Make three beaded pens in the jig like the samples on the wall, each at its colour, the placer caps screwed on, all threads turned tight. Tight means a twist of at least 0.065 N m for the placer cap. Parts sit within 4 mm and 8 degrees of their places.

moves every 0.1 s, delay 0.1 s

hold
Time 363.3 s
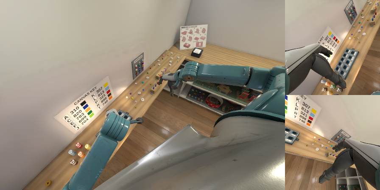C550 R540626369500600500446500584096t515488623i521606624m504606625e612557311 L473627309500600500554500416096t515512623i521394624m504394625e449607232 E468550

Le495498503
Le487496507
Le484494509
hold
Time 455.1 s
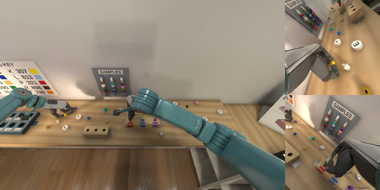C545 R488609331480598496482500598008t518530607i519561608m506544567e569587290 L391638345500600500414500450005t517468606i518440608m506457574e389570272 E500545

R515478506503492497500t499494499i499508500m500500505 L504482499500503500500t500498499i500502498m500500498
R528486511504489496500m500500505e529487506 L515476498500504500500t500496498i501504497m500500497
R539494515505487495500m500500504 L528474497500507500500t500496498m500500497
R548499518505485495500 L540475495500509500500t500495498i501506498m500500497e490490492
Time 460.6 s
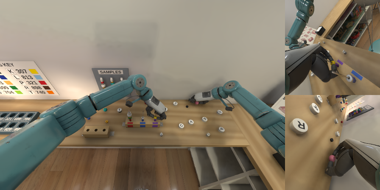C545 R591637370506593537401500517012t517527606i517566607m506544574e606575284 L521622331500600500406500534005t518468606i518440609m506456563e445573298 E500545

Rt501502500i501495500 L500489500t500502499i500498499
Rt501502500i501495500 L500479500t500503500i500497500
Rt500499500i500499500 L500465500t500506501i499493500m500501504e494483508
Rt500501499i500499499m500500499 L499456500500499500500t500504501i499494500m500501507e493478509
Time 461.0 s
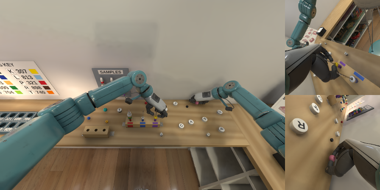C545 R591636370506593537401500517010t517528606i518562608m506543574e607575284 L521610331500600500406500533013t518473607i518434608m506457566e443569300 E500545

Rt500503499i500497498m500500497 L494457501500493500500m500501507
R500499500t500505498i501495497 L486463501500488500500i500499500m500500506
R499492500m500500497 L474478502500486500500m500499504
R498483499500498500500t500505498i501494498m500500497 L464493504499485500500
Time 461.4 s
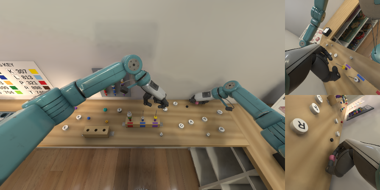C545 R590634370506593537401500516007t518530606i518562607m506544570e607574283 L513598332500600501401500516015t518474607i517432608m506457573e434563301 E500545

R494473497500496500500m500500497 L456506505499483500500
R488467493500494500500m500500497e516488494 L452513505500482500500m500500501
R477468487500493500500i501493497m500500497 L450515505500482500500
R467474482500492500500 L450516505500482500500e455504477
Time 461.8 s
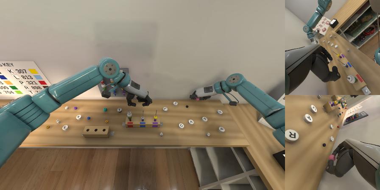C545 R585623367503593538400500509007t517531606i518562608m506544567e613570281 L495602334500600500400500493015t518474607i517432608m506456574e414567294 E500545

R461480479500492500500m500500497 L450516506500481500500
R457484478499491500500 L450516505499481500500
R456485477499491500500 L450515505500481500500
R456486477500491501500m500501498 L450516506500481500500
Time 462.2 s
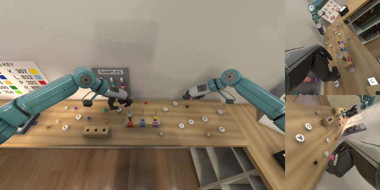C545 R565614356499593537400501495007t517531606i518562608m506544564e616570278 L470609336500600500408500462015t518474607i517432608m506456574e397568282 E500545

R456486476500491501500 L450516506500482500500
R456486476500491501500 L450515505500482501500
R455485477499492500500 L450515505500481501500
R455485477499492500500e491498510 L450516506500481500500
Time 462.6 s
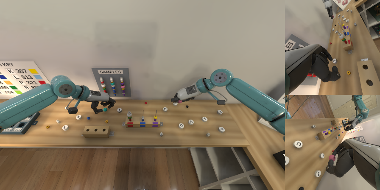C545 R548608347494593537401501484007t518531606i518562608m506545562e614570279 L451615338500600500420500440015t518474607i517432608m506456574e386567270 E500545

R456485477500491501500e490497512 L450516506500481500500
R457486477500491501500 L451516505500482500500
R459487478500492500500 L456518504500483500500
R462487481500493500500 L463519504500484501500
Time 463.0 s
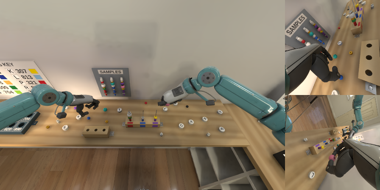C545 R527602336489593536405501470007t518531606i518562608m506545562e609570285 L429623340500600500441500419015t518474607i517432608m506456574e380565260 E500545

R471490485499494500500 L477521503500488501500
R480494490499496501500 L489520501500492500500
R490497495500498501500 L497512500500495500500
L500504500
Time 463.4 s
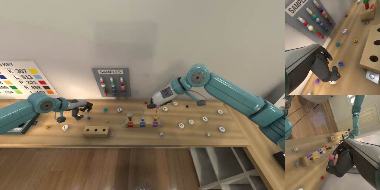C545 R520599332487593535406500466007t518531606i518562608m506545562e604570288 L424630340500600500450500413015t518474607i517432608m506456574e379566258 E500545

hold
hold
hold
hold
R501507500 L502505499e500499501
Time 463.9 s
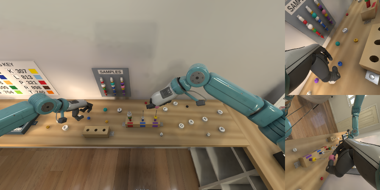C545 R520599332487593535406500466007t518531606i518562608m506545562e604570288 L424630341500600500451500413015t518474607i517432608m506456574e380566258 E500545

R502513499 L505510498
R501514499 L505513498
R500511500498500499500 L505514498
R500510501492500497500 L504512498
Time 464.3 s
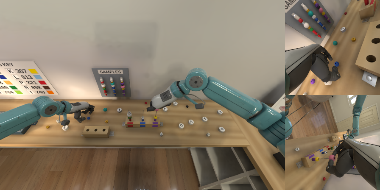C545 R520605332488594532406500466007t518531606i518562608m506545562e604572287 L426636340500600500450500413015t518474607i517432608m506456574e380568258 E500545

R500510501486500495500 L502508499
R499510501483500493500 L501505499
R499511500482500493500
R500514500484500494500 L500500500
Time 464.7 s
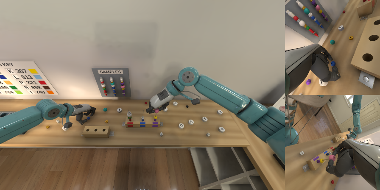C545 R520609331496599511406500466007t517531606i518562608m506545562e597571292 L427637339500600500450500413015t518474607i517432608m506456574e381569258 E500545

R500518500488500496500
R500519500494500498500
R500517500498500499500
R500511500
